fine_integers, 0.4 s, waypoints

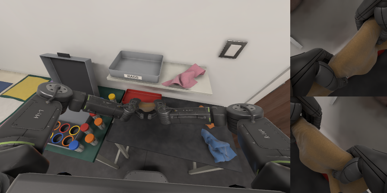R 541 -43 87, 28 10 -95, 95 12 29, 7, tips 13 31 103, 18 53 105, 4 49 103, -10 48 102, -23 51 92. L 542 73 87, 27 -11 -96, -94 16 -29, 22, tips 14 -22 104, 17 -58 104, 3 -55 104, -11 -56 102, -24 -64 91. Base. Camera 131 4 709, 63 4 -78, 6 -100 0
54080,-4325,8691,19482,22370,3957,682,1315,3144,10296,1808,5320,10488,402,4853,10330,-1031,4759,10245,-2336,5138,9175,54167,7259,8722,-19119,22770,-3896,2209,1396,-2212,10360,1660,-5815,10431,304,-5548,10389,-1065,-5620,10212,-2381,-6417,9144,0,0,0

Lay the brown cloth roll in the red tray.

66794,245,7661,19978,19676,4946,0,1524,4807,9612,1750,4292,10186,406,4743,10281,-1032,4753,10246,-2307,5002,9202,68846,11645,7553,-16473,23259,-5536,711,1494,-3991,9850,1677,-4866,10256,314,-5385,10329,-1052,-5473,10174,-2327,-6087,9148,16,20,7
